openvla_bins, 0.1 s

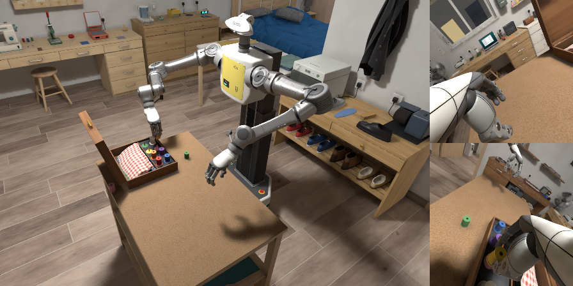R -326 -59 1606, -1 80 59, 41 55 -73, 23, tips 15 29 134, 25 68 135, 6 68 135, -11 64 131. L 5 152 1250, -13 80 59, 77 -29 56, 50, tips 13 -18 134, 25 -83 136, 7 -83 135, -11 -84 131. Base. Camera 1054, 2 -81 -59

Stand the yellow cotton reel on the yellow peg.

120 135 121 128 128 128 20 128 128 128 128 128 128 128 128 128 128 128 128 128 128 128 128 128 128 123 128 128 128 128 128 128 128 128 128 128 128 128 128 128 128
